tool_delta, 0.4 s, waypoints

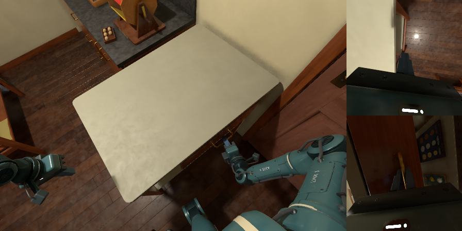R 182 793 238, -18 47 86, 32 86 -41, 10. L -405 548 66, 14 99 9, -87 17 -46, 0. Base. Camera 1505, -8 90 43, 100 9 0

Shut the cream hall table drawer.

R496493512501500500490 L500500501500500500500 B500500500
